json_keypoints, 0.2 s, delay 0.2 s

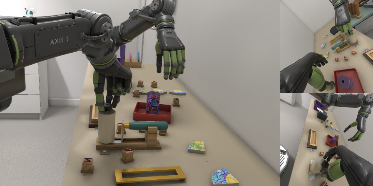R 426 -21 119, -1 0 -100, 17 98 -1, 35, tips 15 22 125, 24 72 125, 6 71 125, -10 40 66, -21 39 60. L 542 207 166, -1 0 -100, -44 90 0, 64, tips 15 -7 124, 21 -86 126, 4 -86 125, -13 -87 121, -28 -89 109. Base. Camera 615 -640 358, -16 94 -30, 98 19 6
{"right": {"points": [426.9, -20.2, 238.7, 421.2, -47.6, 118.8, 430.7, 6.2, 118.5], "thumb": [15.4, 21.9, 124.6], "index": [23.6, 71.5, 125.1], "middle": [6.1, 71.5, 125.5], "ring": [-9.8, 40.0, 66.1], "little": [-21.5, 38.7, 59.5]}, "left": {"points": [542.2, 206.9, 286.3, 523.0, 244.8, 166.4, 560.1, 169.4, 166.1], "thumb": [15.1, -7.3, 124.3], "index": [20.6, -86.3, 125.7], "middle": [4.0, -86.3, 125.4], "ring": [-12.5, -86.6, 121.4], "little": [-27.7, -89.0, 109.0]}, "base": [0.0, 0.0, 0.000]}

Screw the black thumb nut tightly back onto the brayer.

{"right": {"points": [428.1, -20.3, 238.1, 445.5, -42.0, 118.2, 410.0, 0.0, 118.1], "thumb": [15.5, 21.8, 124.6], "index": [23.6, 71.4, 125.1], "ring": [-9.9, 40.0, 65.6], "little": [-21.2, 38.6, 59.5]}, "left": {"points": [542.4, 206.9, 286.4, 523.2, 244.6, 166.5, 560.2, 169.4, 166.3], "thumb": [15.2, -7.1, 124.4], "index": [20.6, -86.1, 125.8], "middle": [4.0, -86.7, 125.5], "ring": [-12.5, -86.3, 121.3], "little": [-28.2, -88.4, 109.3]}, "base": [-0.1, 0.1, 0.000]}
